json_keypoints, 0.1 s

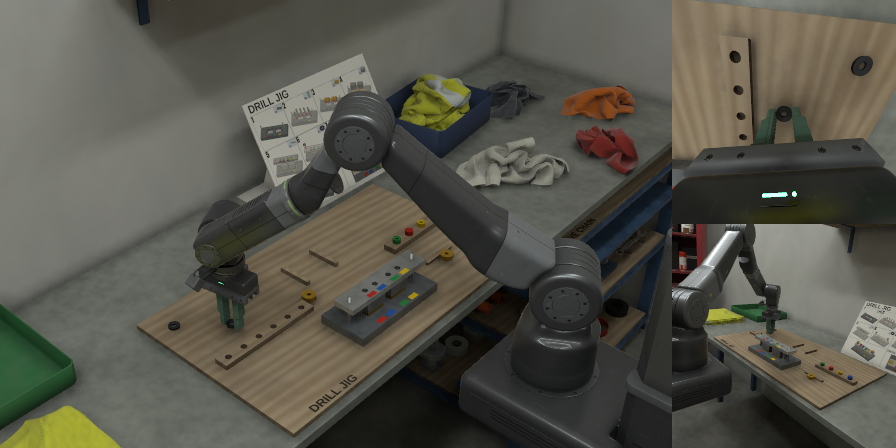R 617 266 37, 0 0 -100, 98 19 0, 22. Base. Camera -458 1136 1163, 56 -62 -55, -74 -68 0
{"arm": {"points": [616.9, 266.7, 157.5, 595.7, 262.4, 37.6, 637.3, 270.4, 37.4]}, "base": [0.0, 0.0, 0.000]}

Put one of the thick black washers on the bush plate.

{"arm": {"points": [593.5, 245.4, 183.6, 583.2, 242.8, 63.6, 602.8, 247.1, 63.5]}, "base": [0.0, 0.1, 0.000]}
